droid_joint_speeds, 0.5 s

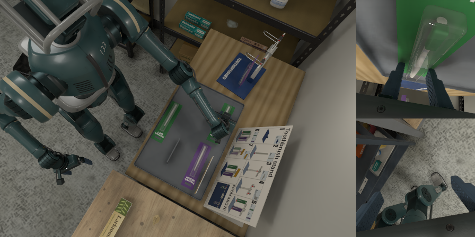R joints -53 18 15 122 -142 58 21, 165 -310 756, 26 19 -94, -45 -84 -30, 110. L joints 57 10 -53 34 8 -101 -62, 569 335 874, -13 70 -70, -98 -18 1, 36. Torso joints 477. Base. Camera 596 -206 2002, -16 31 -94, 78 62 7

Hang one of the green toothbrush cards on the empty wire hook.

[0.00, 0.00, 0.00, 0.00, 0.00, 0.00, 0.00, 0.00, 0.00, 0.00, 0.00, 0.00, 0.00, 0.00, 0.00, 0.74, 0.000, 0.000, 0.000, 0.000]
